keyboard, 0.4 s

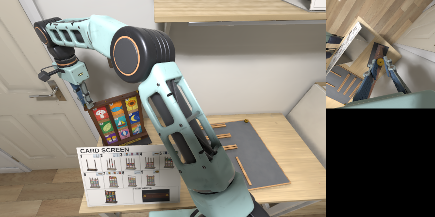R -319 456 474, 0 100 -1, -86 1 51, 23. Base. Camera 830, 0 72 69, 100 0 0

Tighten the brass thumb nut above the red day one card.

> d1 w1 e48 x23
